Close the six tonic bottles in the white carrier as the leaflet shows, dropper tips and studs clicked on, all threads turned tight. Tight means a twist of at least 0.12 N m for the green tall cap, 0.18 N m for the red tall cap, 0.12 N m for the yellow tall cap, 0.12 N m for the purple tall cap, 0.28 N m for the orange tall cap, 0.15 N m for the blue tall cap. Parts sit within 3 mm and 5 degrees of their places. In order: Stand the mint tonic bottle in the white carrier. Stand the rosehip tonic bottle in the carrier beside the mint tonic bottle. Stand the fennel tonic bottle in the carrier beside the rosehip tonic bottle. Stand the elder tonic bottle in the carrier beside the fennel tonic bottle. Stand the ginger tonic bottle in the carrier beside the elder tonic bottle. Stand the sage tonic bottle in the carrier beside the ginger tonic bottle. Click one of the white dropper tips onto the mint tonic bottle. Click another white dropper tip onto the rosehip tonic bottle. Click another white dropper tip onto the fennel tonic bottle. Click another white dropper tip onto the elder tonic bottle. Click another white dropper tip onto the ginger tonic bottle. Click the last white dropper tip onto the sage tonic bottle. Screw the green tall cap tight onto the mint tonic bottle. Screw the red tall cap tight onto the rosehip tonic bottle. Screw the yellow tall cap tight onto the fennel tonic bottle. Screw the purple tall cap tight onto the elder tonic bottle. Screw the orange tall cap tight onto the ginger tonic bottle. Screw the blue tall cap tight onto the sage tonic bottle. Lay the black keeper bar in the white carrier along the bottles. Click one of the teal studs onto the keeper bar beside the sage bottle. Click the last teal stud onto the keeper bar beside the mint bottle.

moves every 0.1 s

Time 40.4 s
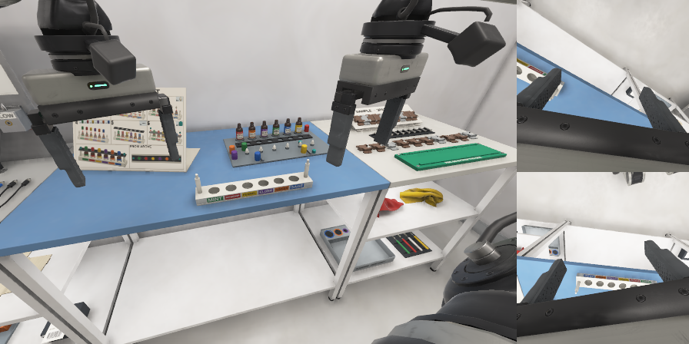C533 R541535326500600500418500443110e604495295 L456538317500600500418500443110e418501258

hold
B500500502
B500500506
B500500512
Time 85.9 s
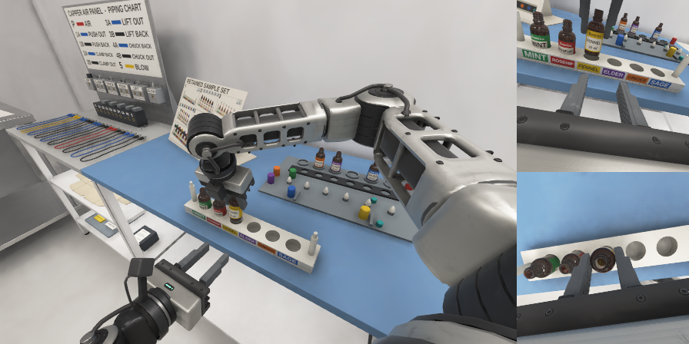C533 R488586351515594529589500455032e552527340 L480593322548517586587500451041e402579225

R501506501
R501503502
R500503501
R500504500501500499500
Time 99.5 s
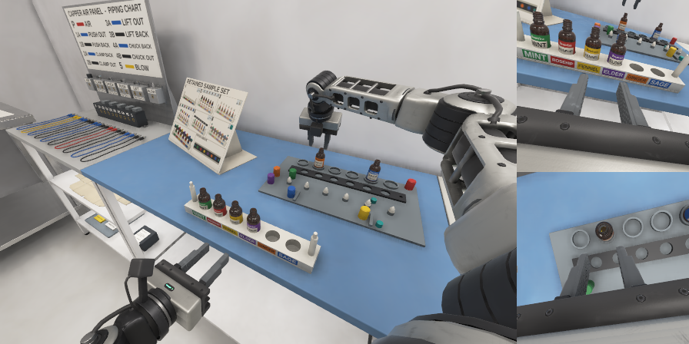C533 R553575414519591537588500453038e581527331 L480593322548517586587500451041e402579225

R521506530
R513510520
R505509510
R500505503
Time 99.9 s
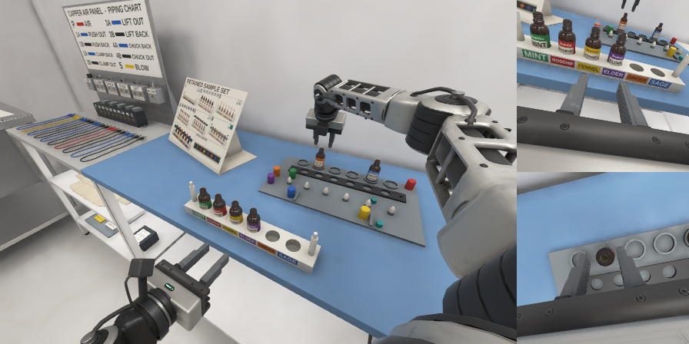C533 R559578421519591537588500453038e576528334 L480593322548517586587500451041e402579225

R498502500500501500500e498496500
hold
R499499500500500500500
hold
R500502500500500500505
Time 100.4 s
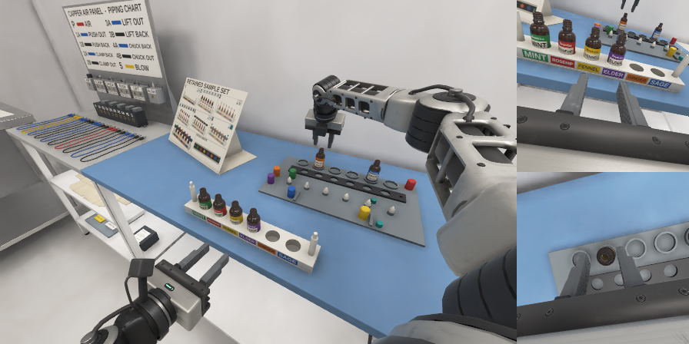C533 R558579421520591537588500453038e575527334 L480593322548517586587500451041e402579225

R500512500
R501523500
R501528500
R500526500
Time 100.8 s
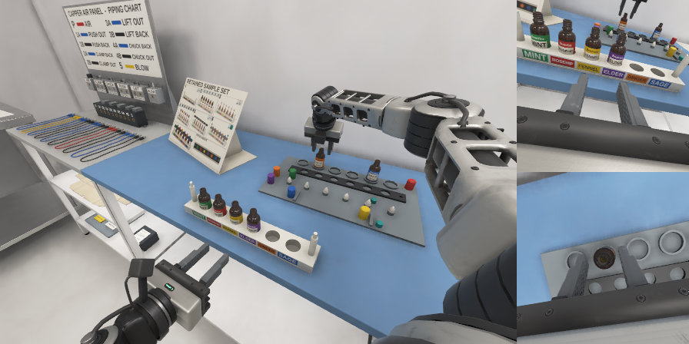C533 R559587421520591537588500453043e575530334 L480593322548517586587500451041e402579225

R499517500
R500508500
R500503500
hold
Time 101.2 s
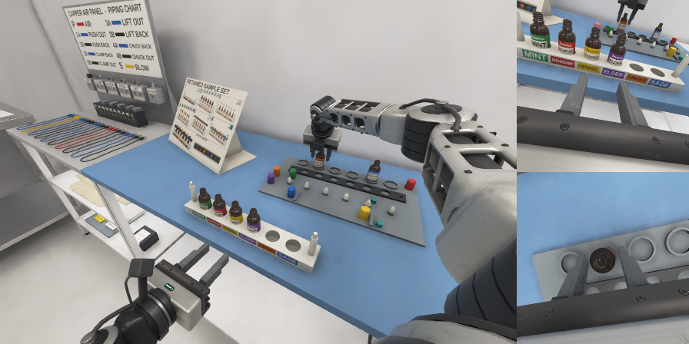C533 R559592421520591537588500453043e574532335 L480593322548517586587500451041e402579225

hold
hold
R500499500500500500493
hold
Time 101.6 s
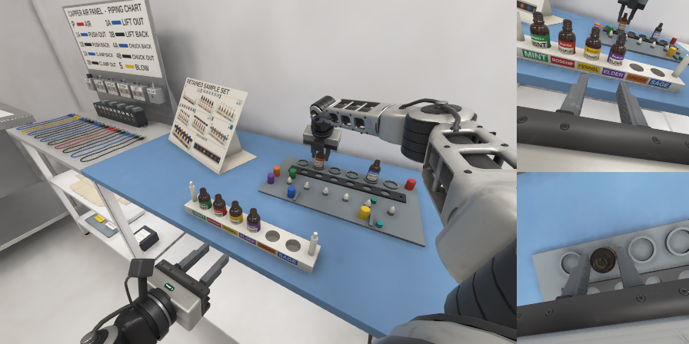C533 R559592421520591537588500453036e574532335 L480593322548517586587500451041e402579225

R500500500500500500493
hold
R500500500500500500493
hold
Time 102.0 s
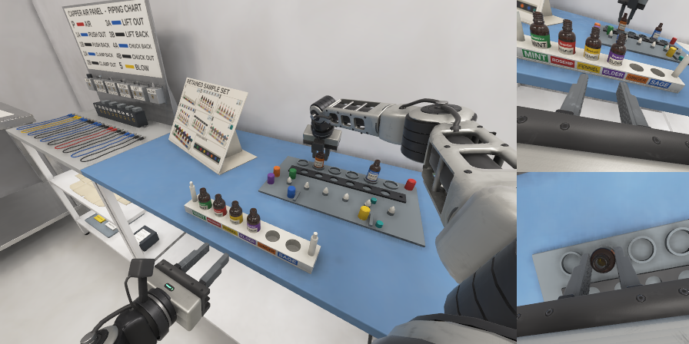C533 R559592421520591537588500453032e574532335 L480593322548517586587500451041e402579225

R500495500
R500484500500500500504
R500473499
R499464498
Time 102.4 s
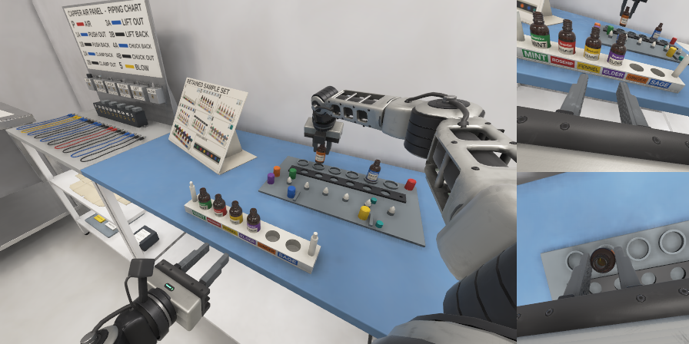C533 R559583421520591537588500453032e575530334 L480593322548517586587500451041e402579225

R495460492
R489458482
R483465470499500500500
R477479458498500501500
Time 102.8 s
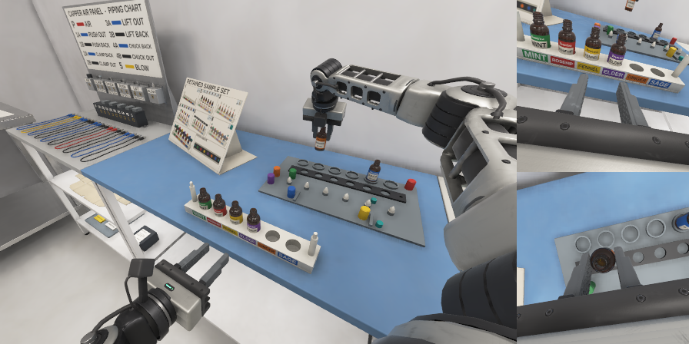C533 R553567411519591537588500453032e580524332 L480593322548517586587500451041e402579225

R472491451498499501500
R470497448498499501500
R470500447497500501500e509498494
R470502447497500501500e505496496
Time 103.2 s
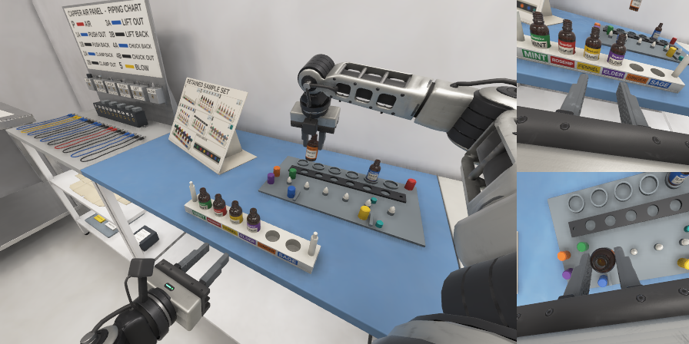C533 R540566389518592535589500454032e587524327 L480593322548517586587500451041e402579225

R469502447497500501500
R469501447
R469501447497500501500
R469502447497499501500
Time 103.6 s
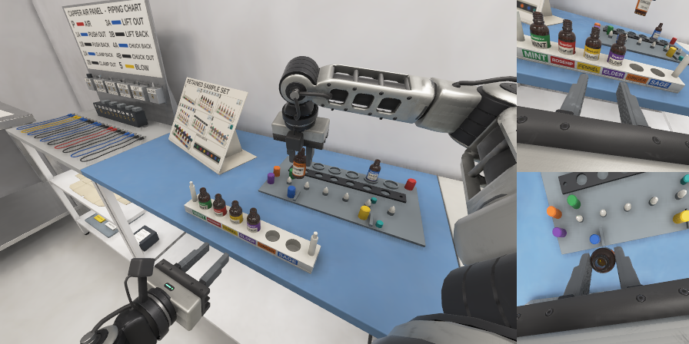C533 R527566366516593533589500454032e587523327 L480593322548517586587500451041e402579225

R469502446497499501500
R469501446
R471506450498500501500e478492511
R475516457497500501500e477493510
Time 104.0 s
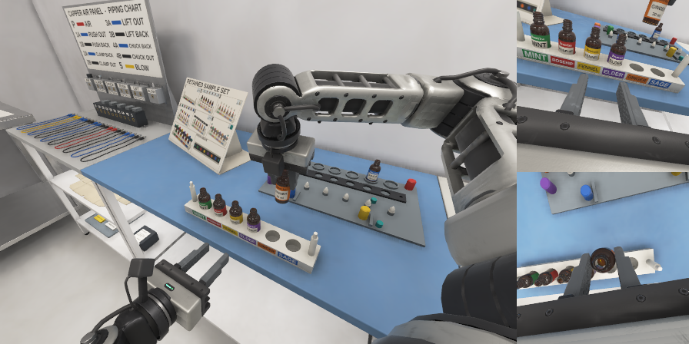C533 R515567344515594531589500455032e580520331 L480593322548517586587500451041e402579225

R482525469
R490532484
R496534494
R499531498
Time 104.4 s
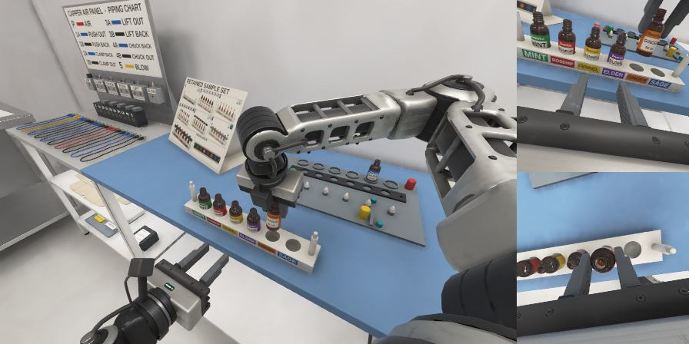C533 R511581338515594529589500455032e574522334 L480593322548517586587500451041e402579225

R500522499
R500512499
R500504500
hold
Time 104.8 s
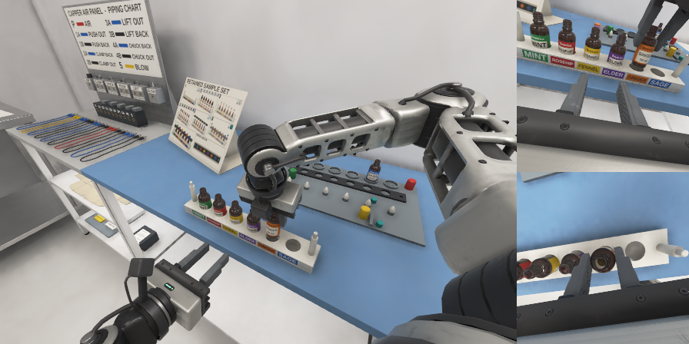C533 R511585338515595529589500455032e573525335 L480593322548517586587500451041e402579225

hold
R500503500
R500506500
R500505501
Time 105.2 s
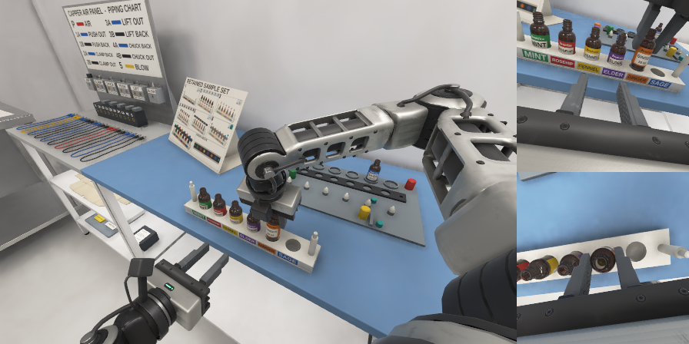C533 R511587338515595529589500455032e573526335 L480593322548517586587500451041e402579225

R501503502
R501504501501500500500
R500505499
R499503499501500499500
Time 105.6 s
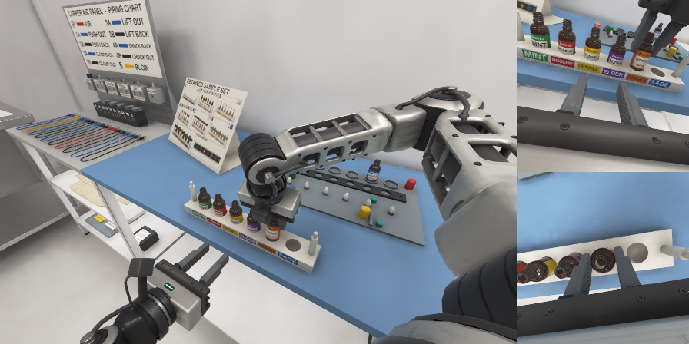C533 R511589338515594530589500455032e573526335 L480593322548517586587500451041e402579225

hold
hold
hold
R500503499503500499500
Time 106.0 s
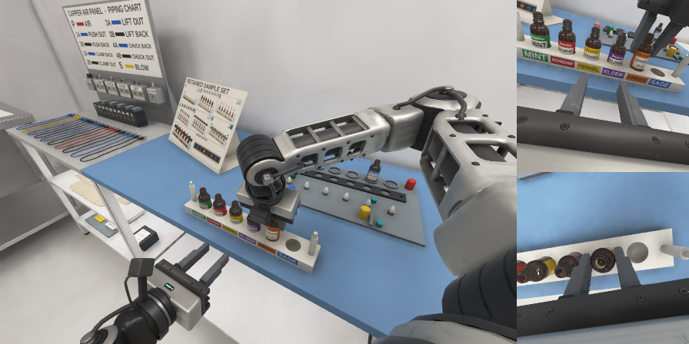C533 R511589338516594531589500455032e572526335 L480593322548517586587500451041e402579225

R499507498505500498500
R499508498506500497500
R499507499505500498500
R499504499
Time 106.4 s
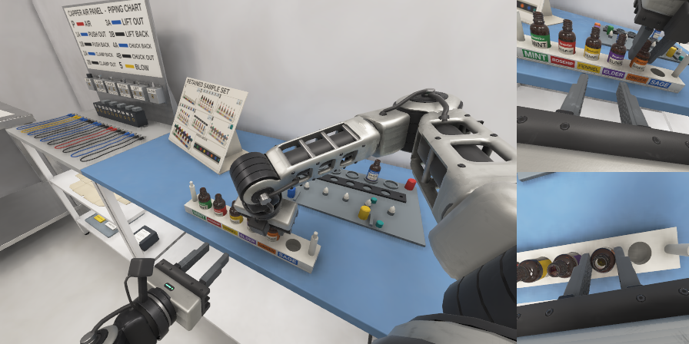C533 R511592337519591538589500455032e568528337 L480593322548517586587500451041e402579225

R500501499
hold
hold
R500501500500500500510
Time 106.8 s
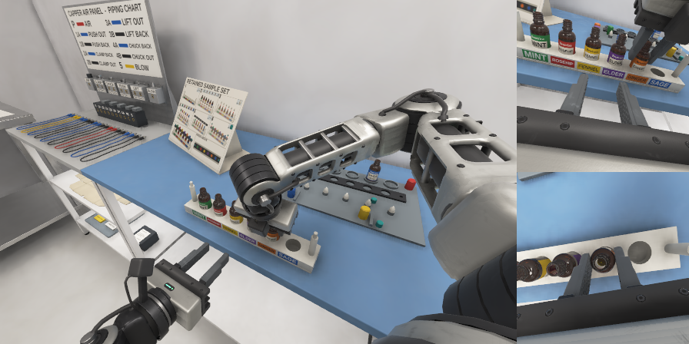C533 R511592337519591538589501455032e568528337 L480593322548517586587500451041e402579225

R500501500500500500506
hold
hold
R500495500
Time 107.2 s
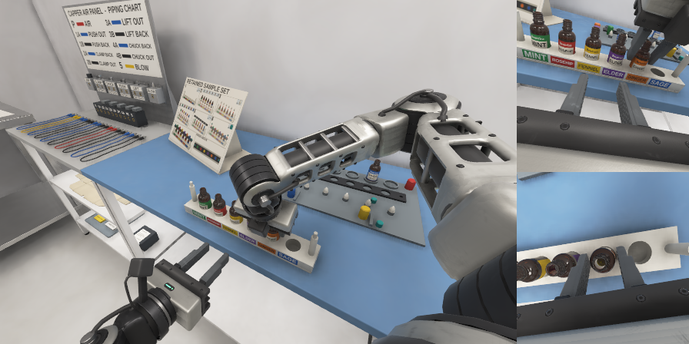C533 R511592337519591538589501455038e568528337 L480593322548517586587500451041e402579225

R500486500e502491499
R500476500e503487498
R500469500500500499500e503486498
R507470505499500499500e512490495
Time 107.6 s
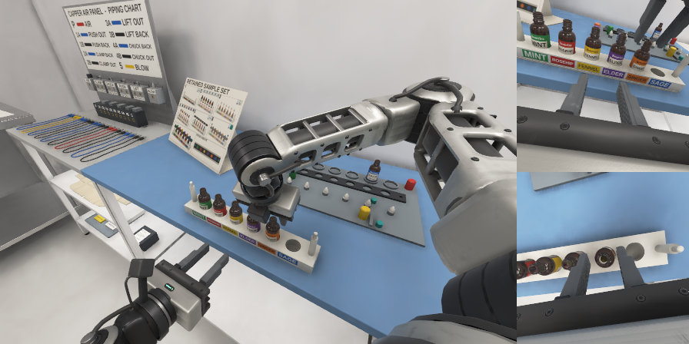C533 R511581337519591538589500455038e569523336 L480593322548517586587500451041e402579225

R518475513499500500500e526493489
R532483522498500501500
R543492531498500501500
R549499536498501501500
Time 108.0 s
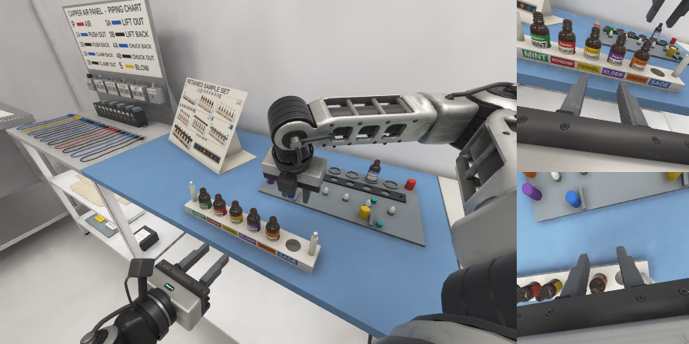C533 R526575348518592535589500455038e586524328 L480593322548517586587500451041e402579225

R551500536498501501500
R551500536498500501500
R551500536498500501500
R551499536498500501500
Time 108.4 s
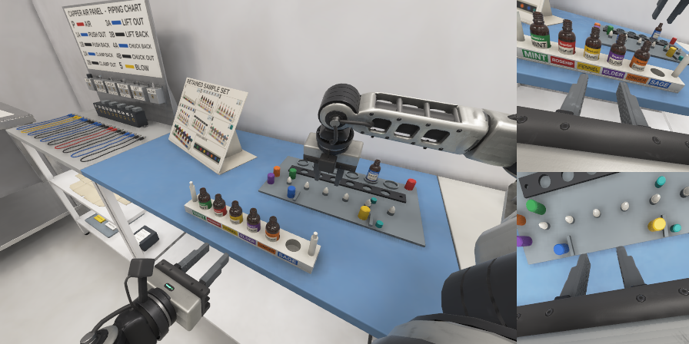C533 R548575364516594531589500454038e602531315 L480593322548517586587500451041e402579225

R550499536498500501500
R550499536498500501500
R550499536497500501500
R550499536497500501500
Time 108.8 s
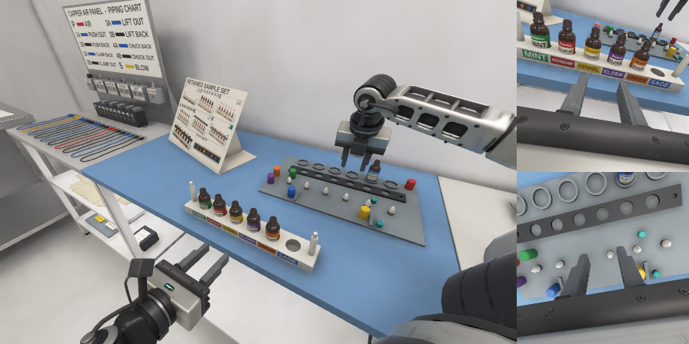C533 R571575380514595527589500453038e607533309 L480593322548517586587500451041e402579225

R550500536498500501500
R549500536498500501500
R547499536
R539502530499500500500
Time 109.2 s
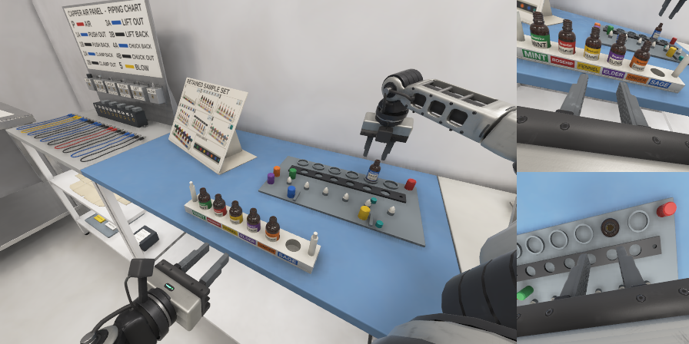C533 R592575395512596524588500453038e605532312 L480593322548517586587500451041e402579225

R528508522499500500500
R515510513
R504508506500500500500
hold
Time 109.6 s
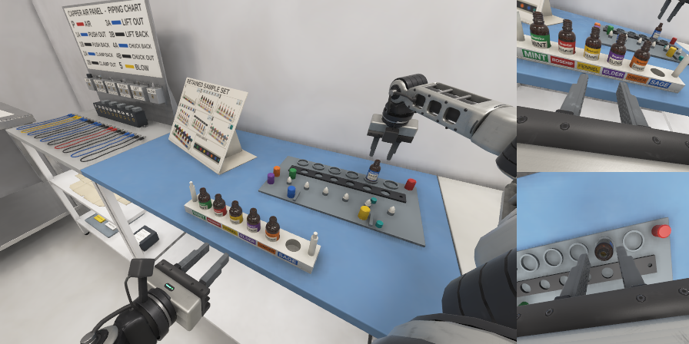C533 R598579400512597523588500453038e601531316 L480593322548517586587500451041e402579225

hold
hold
hold
R500512500500500500505
R500524500
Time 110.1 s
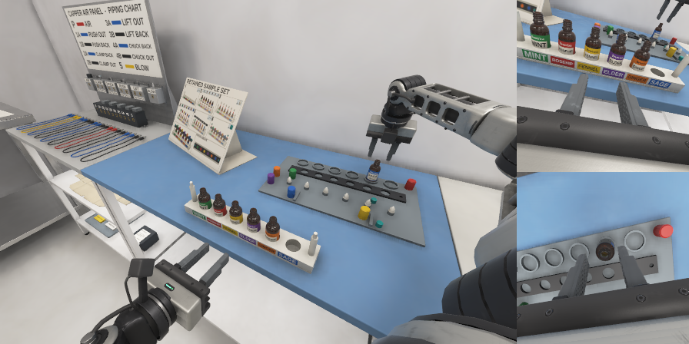C533 R598580400512597523588500453043e601532316 L480593322548517586587500451041e402579225

R500529500
R500527500
R500518500
R500508500
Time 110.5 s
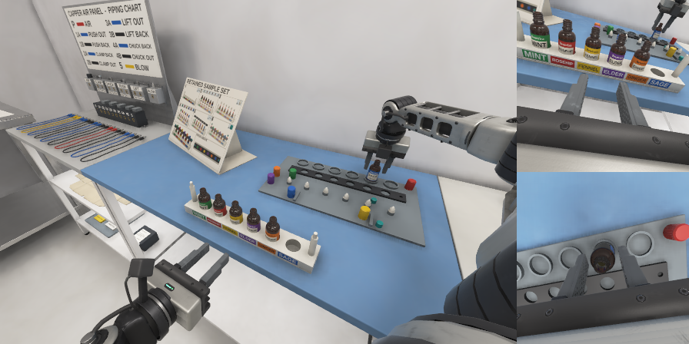C533 R598591400512597523588500453043e601533316 L480593322548517586587500451041e402579225

hold
hold
hold
R500500500500500500493
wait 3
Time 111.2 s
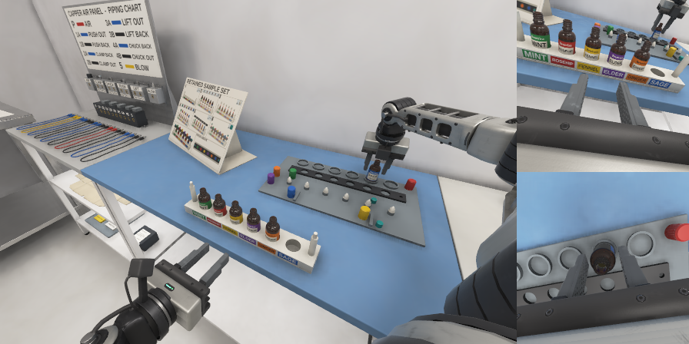C533 R598592400512597523588500453036e601533316 L480593322548517586587500451041e402579225

hold
R500500500500500500493
hold
R500500500500500500493
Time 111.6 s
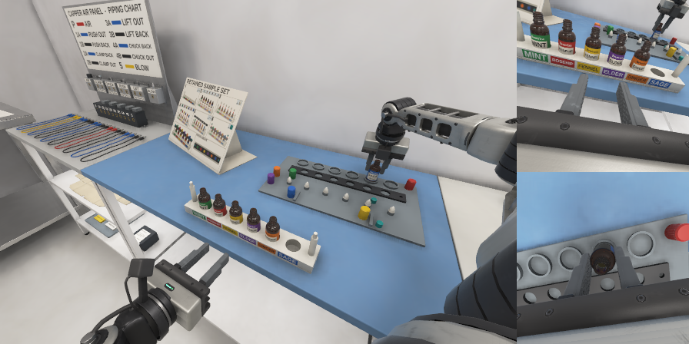C533 R598592400512597523588500453032e601533316 L480593322548517586587500451041e402579225

hold
hold
R500494500500500500504
R500484500
R499472500
